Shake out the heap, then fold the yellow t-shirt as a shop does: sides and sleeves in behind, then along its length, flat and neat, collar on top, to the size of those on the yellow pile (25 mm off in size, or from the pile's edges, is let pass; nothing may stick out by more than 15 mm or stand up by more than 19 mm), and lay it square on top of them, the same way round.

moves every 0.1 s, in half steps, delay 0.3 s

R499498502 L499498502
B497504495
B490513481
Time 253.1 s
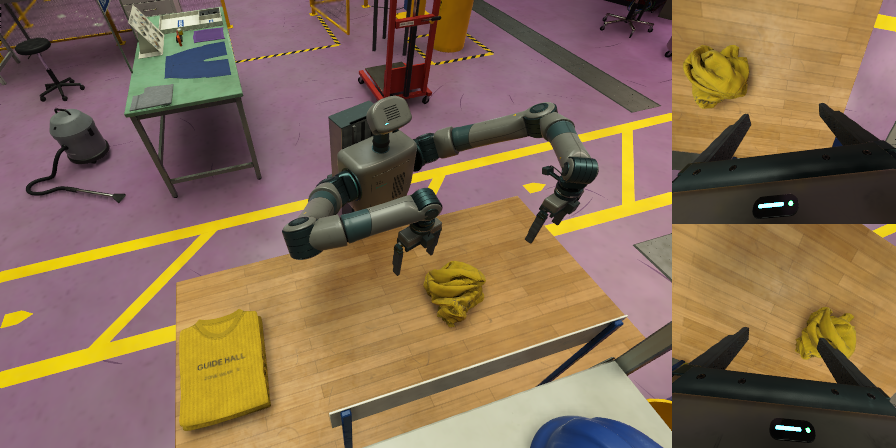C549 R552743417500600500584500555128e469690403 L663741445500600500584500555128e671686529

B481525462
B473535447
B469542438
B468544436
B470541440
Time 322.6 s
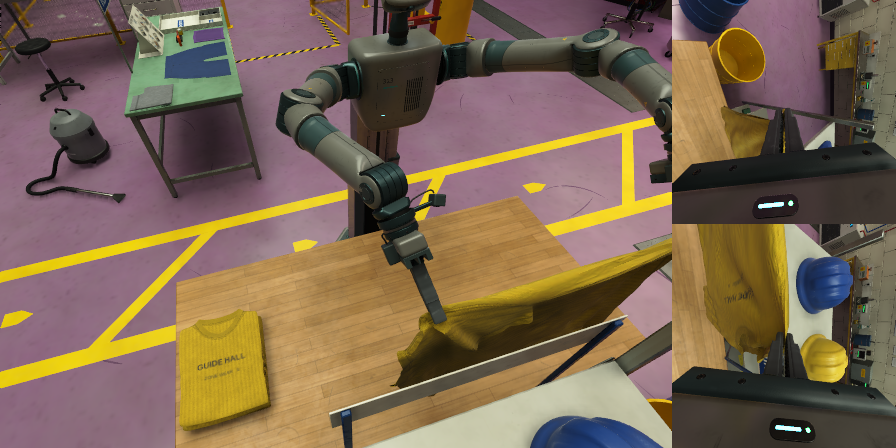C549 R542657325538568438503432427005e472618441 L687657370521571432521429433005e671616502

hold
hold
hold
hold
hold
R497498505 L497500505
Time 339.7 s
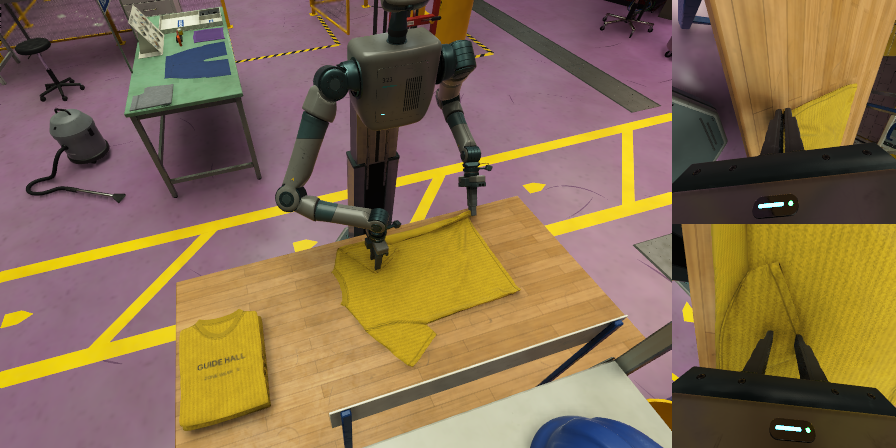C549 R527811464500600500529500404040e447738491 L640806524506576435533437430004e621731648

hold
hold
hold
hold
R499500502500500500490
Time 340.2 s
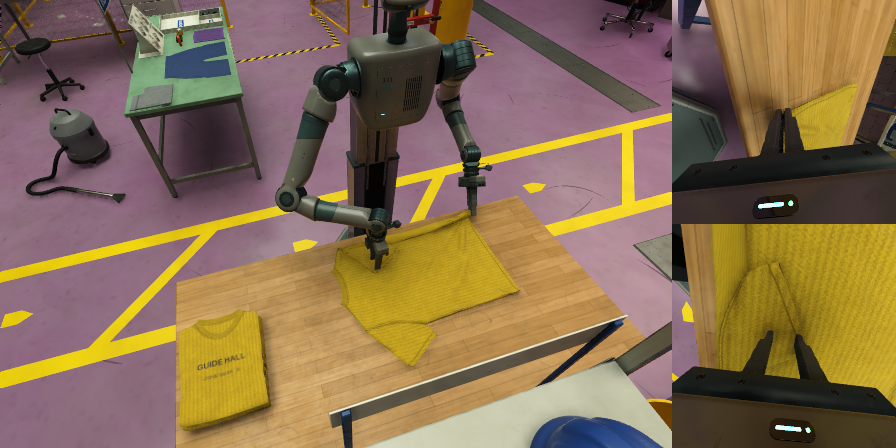C549 R527811464500600500529500404040e447738491 L640806524506576435533437430004e621731648

R499498502500500500490
R499498502500500500495
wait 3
R500500500500500500490
R500500500500500500490
R500500500500500500497
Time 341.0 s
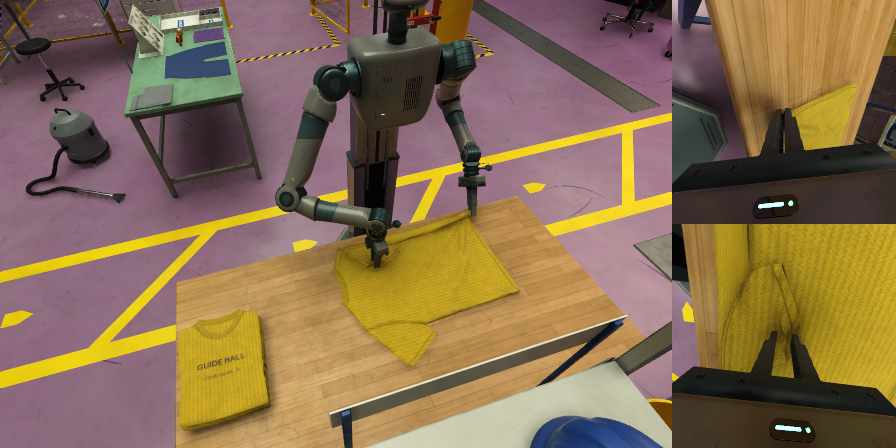C549 R527811464500600500529500404026e447738491 L640806524506576435533437430004e621731648

hold
hold
hold
R499500502500500500493
R499500502500500500493
hold
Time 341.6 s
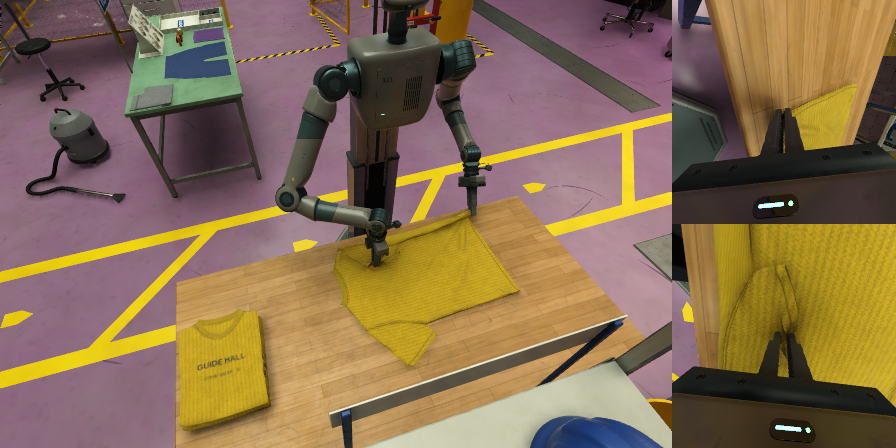C549 R527811464500600500529500404013e447738491 L640806524506576435533437430004e621731648

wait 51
R500496500 L500498500504500500500
R499494497 L500496496507500499500e489514486
R501488494 L500494491513500500500e487526473
R501486489 L502492488518502500500e487534464
R503482486 L500492487522502500500
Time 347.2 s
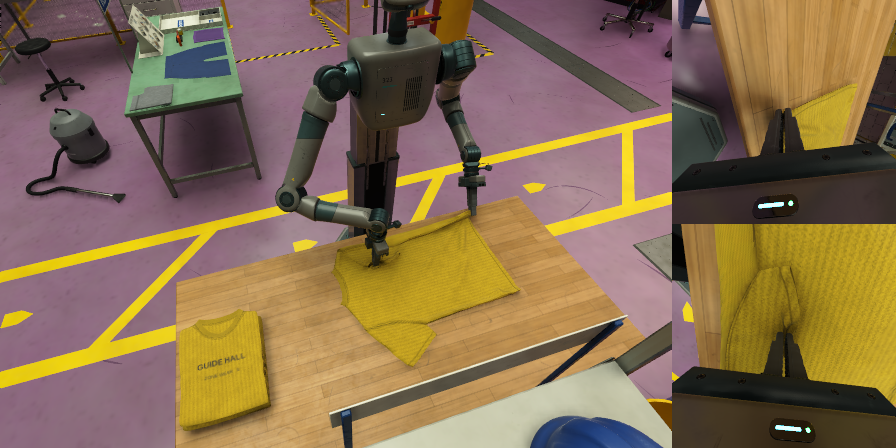C549 R527811464500600500529500404005e447738491 L640806524506576435533437429004e621731647

R503482486 L501490485524502501500
R505480487 L501490485524502501500
R504482488 L501490485524502501500
R505480487 L501490485524504501500
R505482487 L503490486524504501500
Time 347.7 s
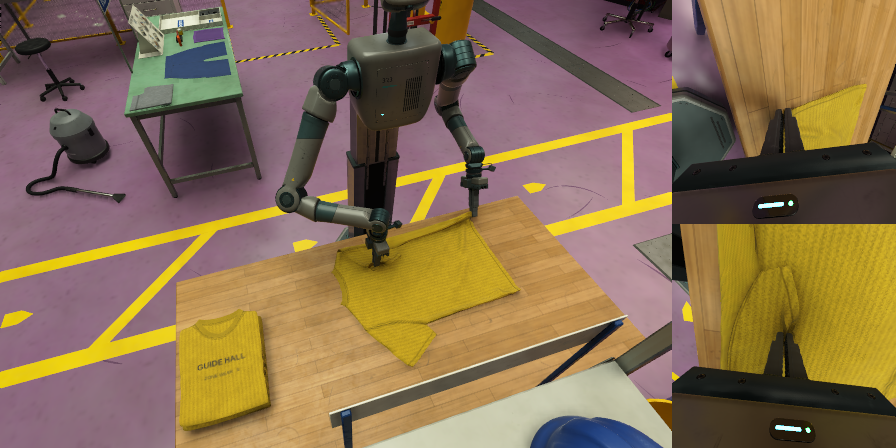C549 R527809462500600500529500404005e447737489 L640805521505582443532444423004e620736641

R504484484 L503492486524502501500e549526435
R505488482 L503494486525502500500e555522434
R505492478 L502498483525502500500e552522430
R507494474 L505500482525502500500
R509496471 L503502481525502500500
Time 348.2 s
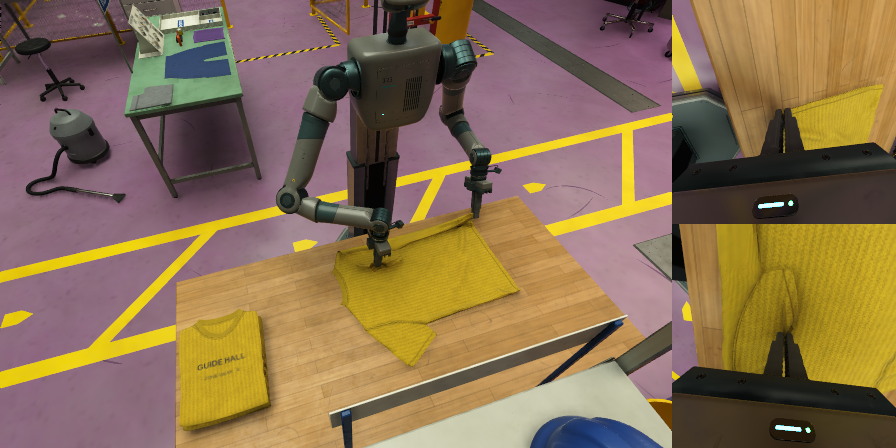C549 R528805459500600500529500404005e448736487 L641803518504591458531459414004e626742630

R509496471 L505502482525500500500
R507498470 L503504481525500500500e533522420
R509498471 L503504481525500500500e542516420
R509502471 L503506481522502500500e547510423
R509506471 L505508482521502502500e547506427
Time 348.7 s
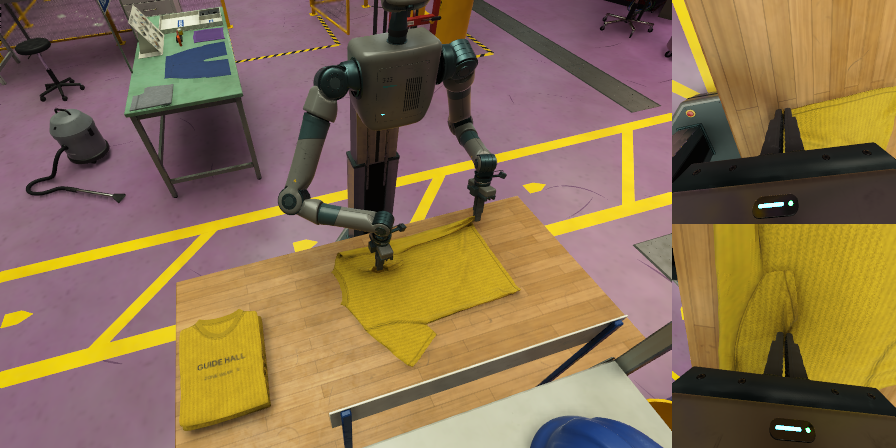C549 R530805454500600500529500404005e451735484 L641803514504596473530473408004e634747616

R508512472 L506510480519502503500e544502433
R505516473 L506512480518500505500e540500435
R507518474 L503516481518500505500e538498436
R507518474 L503516481518500505500e536496440
R505516478498498499500 L502514483513500505500e534494448
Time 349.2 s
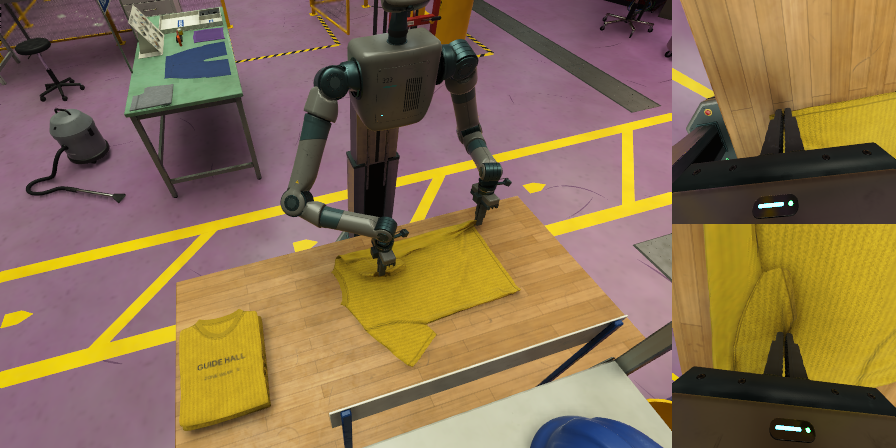C549 R531805448500600500529500404005e454735481 L642805510503599487529486405004e642749602

R505512482 L502510488512500504500e531492458
L502506492
R500502496
hold
hold
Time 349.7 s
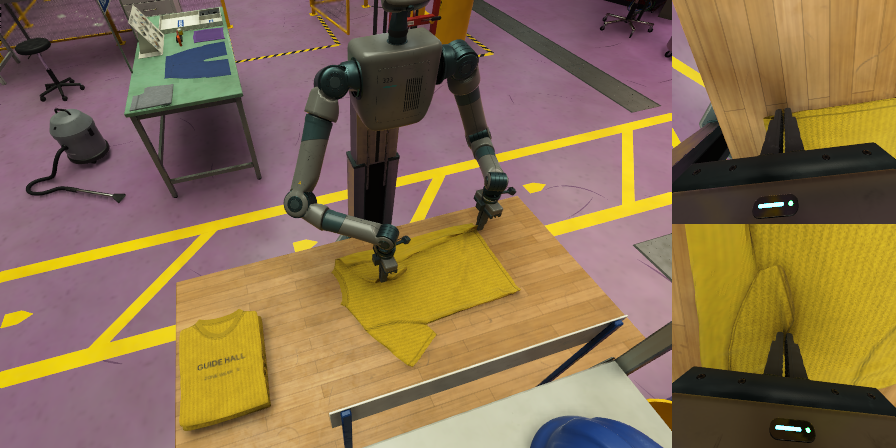C549 R533809443500600500529500404005e456735480 L643808506501600498529498404004e648748592

hold
hold
hold
R500500500 L498500499
hold
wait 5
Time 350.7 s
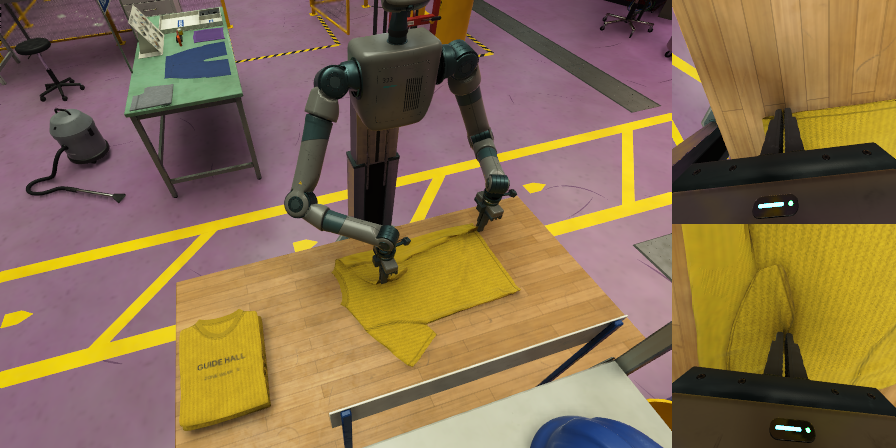C549 R533810442500600500530500405005e457735480 L643809505500600500529500404004e650748590

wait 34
R498490499
R499482497
R501474494500502500500
R501470494
R501468494
R501470494502500501500
R502478496
hold
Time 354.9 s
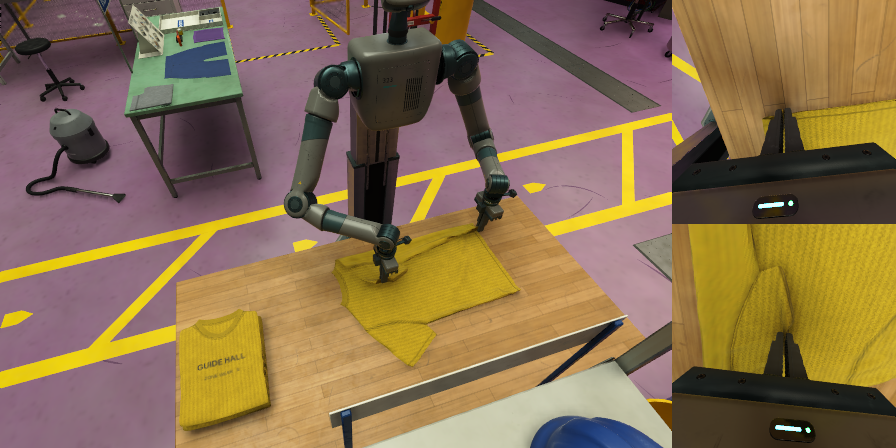C549 R533806441500600500529500404005e457734478 L643809505500600500529500404004e650748590

hold
hold
hold
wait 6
R499498502498500499500
R499500502496500498500 L499498502496500498500e510496503
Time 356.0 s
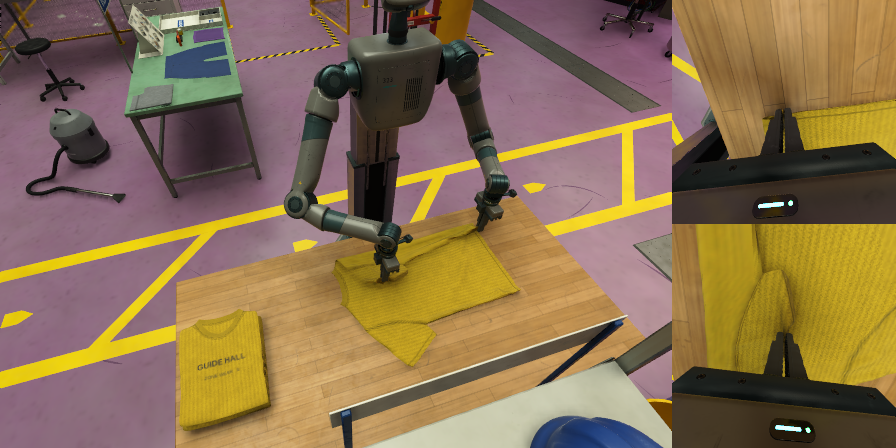C549 R534803440500600501529501404005e457733477 L643809505500600500529500404004e650748590

R497502501490500497500 L499498502494500499500e517490511
R499504502485500494500 L499498502488500496500e523486521
R499506502479500493500 L498498504486500497500
R499508502477500492500 L500498504482500495500e516484535
R500508500475500492500 L498496504482500495500
R497508501473500491500 L499496502480500494500
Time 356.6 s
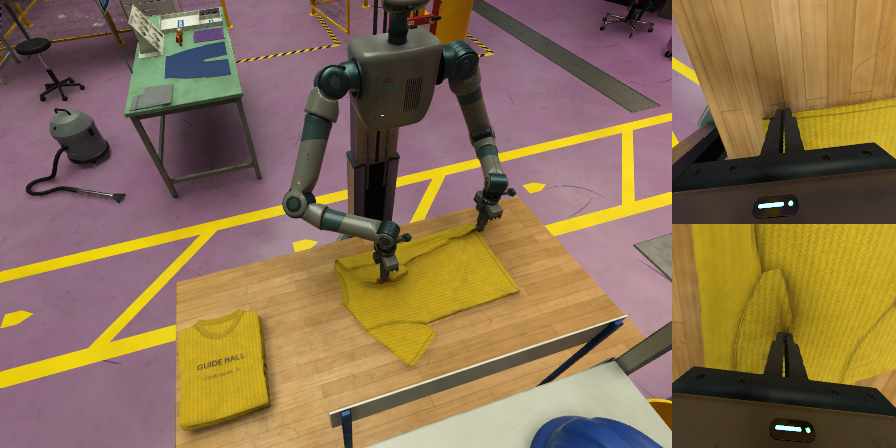C549 R534804440501600496529495404005e456733478 L643809505501600496529496405004e652747592

R500508500473500491500 L499496502480500494500
R499508502472500492500 L499498502480500494500
R500506500472500492500 L498496504481500493500
R499506502472500492500 L498498504483500493500
R502504501473500491500e475488500 L498496504483500493500
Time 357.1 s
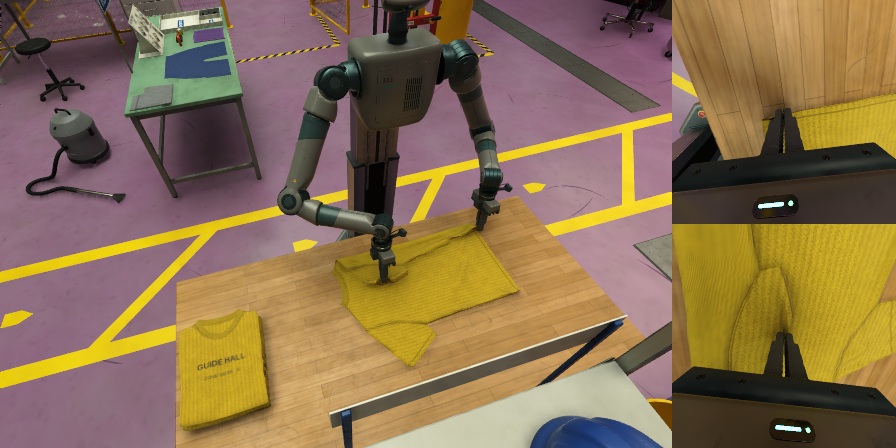C549 R534806440507597479528478407005e450735484 L643808506504599484529484406004e653744599

R510502503478500491500e478452448 L499496502484500496500
R506502501483500493500e484412397 L499496502487500495500
R496504500488500496500e491410396 L500496500490500497500
hold
hold
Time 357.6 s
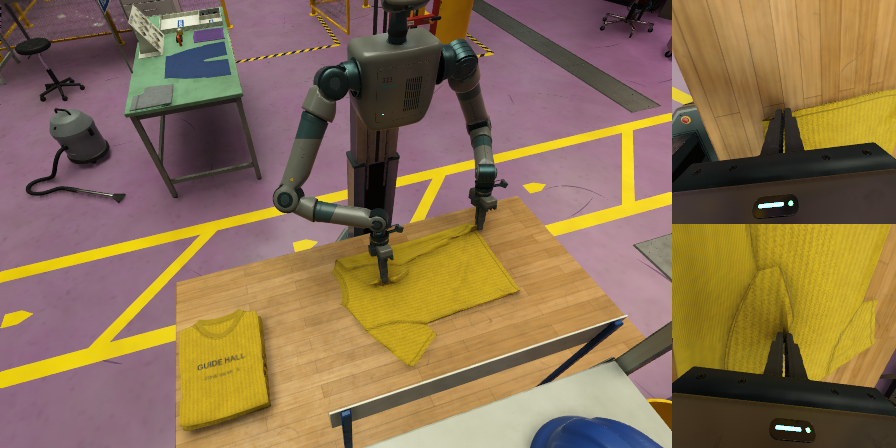C549 R534807440511592464527462412005e445734486 L643808506508596474528473408004e651743607

R494500503
R496498503
R498498504502500501500
hold
hold
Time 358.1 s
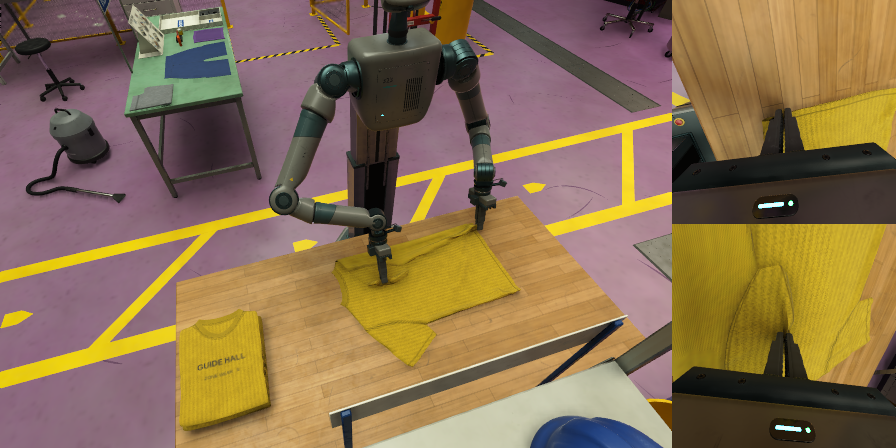C549 R534807440513590459526457414005e444723474 L643808506509595471528469409004e650743610

R500498500500500500531 L499498502500500500532
L500498500
R501496498 L501498498
R499496497 L500496496
R500494496 L501496494
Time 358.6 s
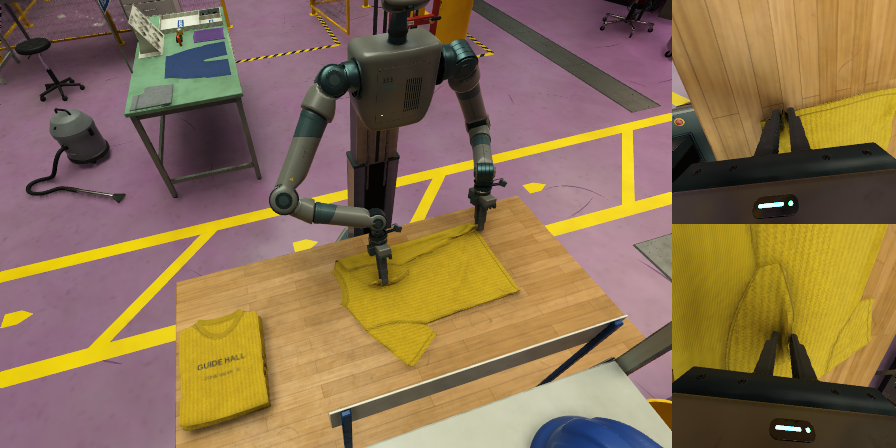C549 R534807440512591459526458413022e444723473 L643808506509595471528469409015e650743610

R502494496 L500494496
R502494496 L500494496
R501494498 L502494496
R501494498 L502494496
hold
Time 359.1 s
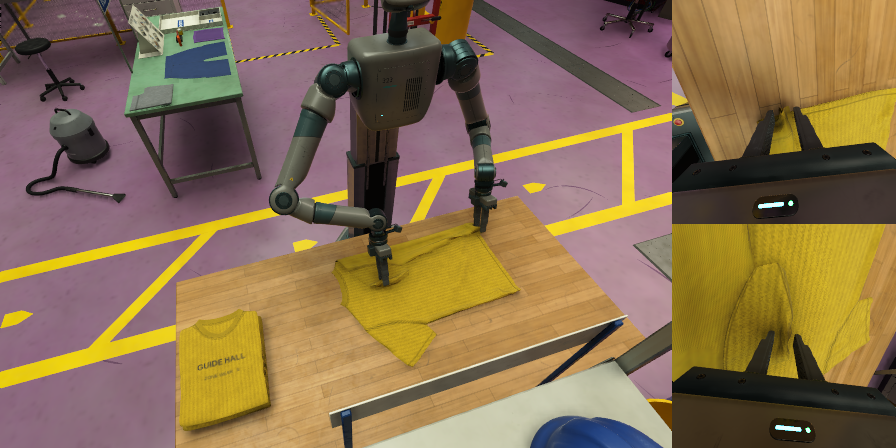C549 R534807439512590459526457413036e444723473 L643807505509595471528469409036e650743609

hold
L500498500
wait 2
R500480500502500501504 L500482500500502500504
R500462500502500501509 L498462499500502500509
R500434496 L501434494
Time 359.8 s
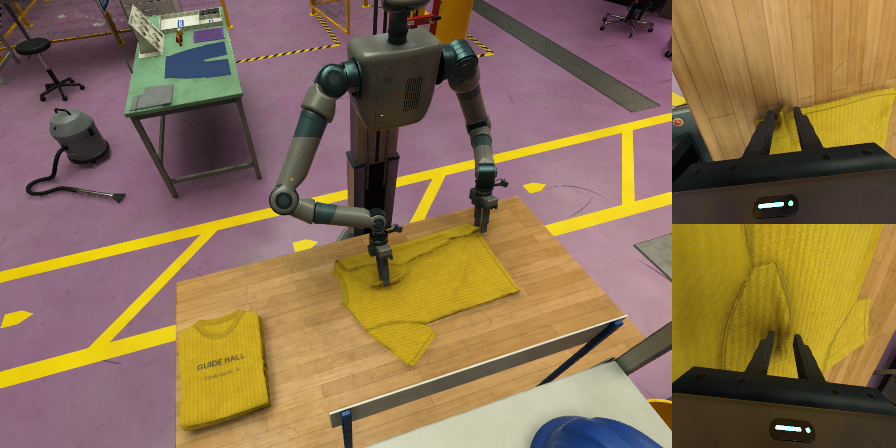C549 R534806439512590459526457413036e444723472 L644807504509595471528469409036e651743608

R498418495504500502500 L500416487e527494469
R497408485508500502500 L501408469504500502500
R494408477512500504500 L502408454508500502500
R492414471515500506500 L502412440512500504500e553494381
R493416469517500507500 L503412434513500505500e572476366
